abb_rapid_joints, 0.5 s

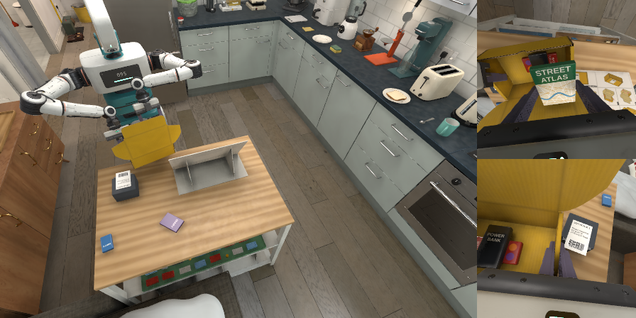R joints 107 32 -129 133 -141 70 114, 454 -131 906, 62 2 -78, 5 -100 2, 9. L joints 99 24 -91 122 -106 93 -80, 428 55 1005, 42 2 -91, -6 100 0, 89. Torso joints 376. Base. Camera 1488 -54 1913, -55 34 -76, 50 87 2
T_ROB_R: MoveAbsJ [106.9,31.6,-128.7,132.9,-140.7,70.2,114.2], vmax, fine, tool0;
T_ROB_R: g_MoveTo 9.0;
T_ROB_L: MoveAbsJ [99.1,24.0,-90.8,121.6,-106.1,92.7,-79.5], vmax, fine, tool0;
T_ROB_L: g_MoveTo 89.4;
Set_torso [376.1];
Set_base [0.0,0.0,0.0];

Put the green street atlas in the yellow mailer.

T_ROB_R: MoveAbsJ [107.0,32.6,-128.7,133.3,-141.2,69.5,114.2], vmax, fine, tool0;
T_ROB_R: g_MoveTo 0.0;
T_ROB_L: MoveAbsJ [99.2,23.6,-90.8,121.2,-106.0,92.8,-79.5], vmax, fine, tool0;
T_ROB_L: g_MoveTo 79.5;
Set_base [-3.3,-0.1,3.7];
